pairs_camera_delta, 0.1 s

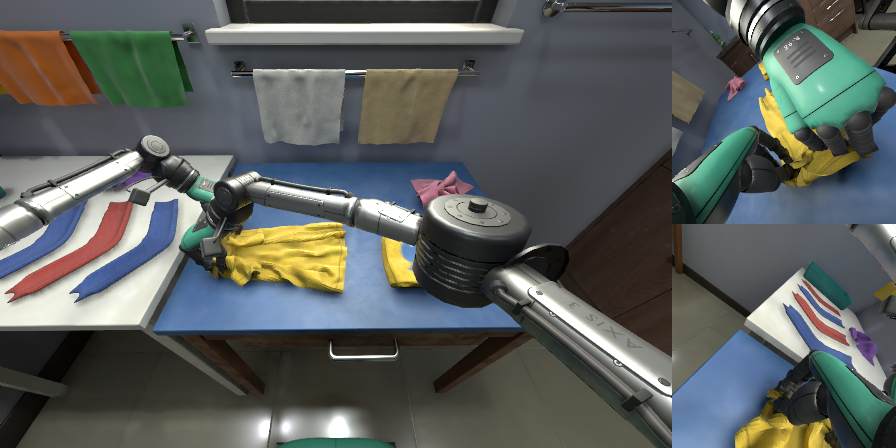R -261 92 518, -1 71 70, -100 -3 1, 0, tips 14 36 125, 21 50 125, 4 52 126, -12 47 122, -27 49 110. L -261 11 601, 0 71 71, -100 3 -3, 0, tips 17 -47 124, 23 -62 126, 2 -49 125, -12 -48 122, -28 -50 109. Base. Head 0 33. Camera 1218, 0 -70 -71

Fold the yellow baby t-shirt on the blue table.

R: position x=+0 y=+2 z=+1 thumb thumb_x=+6 thumb_y=+40 thumb_z=-21 index index_x=-3 index_y=-22 index_z=-11 middle middle_x=+1 middle_y=-11 middle_z=-6 ring ring_x=+0 ring_y=+1 ring_z=+0 little little_x=+0 little_y=+0 little_z=+0 | L: position x=+0 y=+1 z=+1 thumb thumb_x=+3 thumb_y=-33 thumb_z=-20 index index_x=-3 index_y=+23 index_z=-9 middle middle_x=+3 middle_y=+9 middle_z=-5 ring ring_x=+0 ring_y=+0 ring_z=+0 little little_x=+0 little_y=-1 little_z=+0 | base forward=+0 left=+0 turn_left=+0.0
